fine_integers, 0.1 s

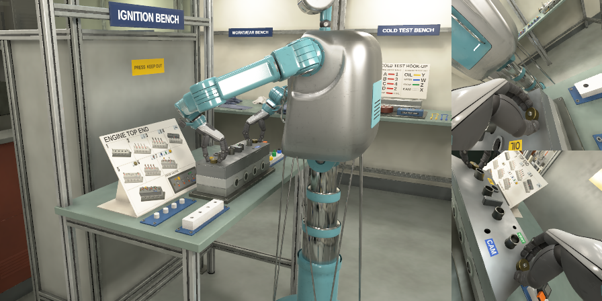R 373 -185 151, 0 0 -100, 89 45 0, 30, tips 15 24 124, 24 70 126, 6 70 126. L 374 181 151, 0 0 -100, 92 39 0, 30, tips 15 -24 125, 24 -69 125, 7 -70 125. Base. Camera -383 1492 572, 46 -85 -25, -88 -47 0
37263,-18455,15073,16445,26762,-41,3038,1490,2420,12408,2408,6964,12553,640,6950,12560,37359,18141,15071,-17395,-26134,-69,3024,1456,-2414,12451,2383,-6917,12511,653,-6957,12487,0,0,0

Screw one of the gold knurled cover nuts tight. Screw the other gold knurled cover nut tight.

37285,-18435,15085,16458,26757,-40,2134,1490,2820,12408,2408,6364,12553,640,6351,12560,37375,18121,15073,-17408,-26126,-69,2117,1556,-3014,12451,2383,-6517,12511,653,-6557,12487,0,-5,-1
